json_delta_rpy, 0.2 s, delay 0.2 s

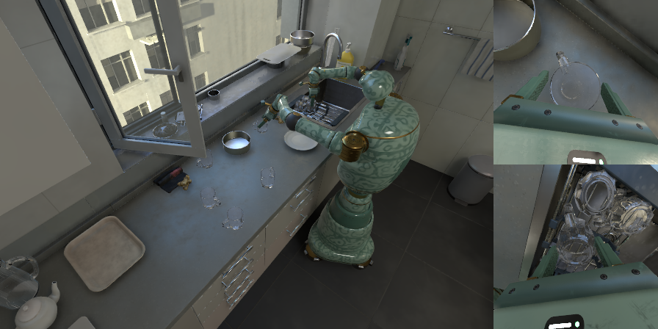R 576 -314 75, -1 0 -100, 64 -77 -1, 69. L 697 101 80, 53 25 -81, 42 -91 -1, 98. Base. Camera -216 1241 1137, 48 -52 -71, -75 -66 -3

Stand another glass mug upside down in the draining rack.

{"right": {"position": {"x": 2.9, "y": 2.3, "z": -13.0}, "rotation": {"roll": -0.4, "pitch": -0.1, "yaw": -1.0}, "grip": 0.53}, "left": {"position": {"x": 0.8, "y": 0.5, "z": -3.8}}}
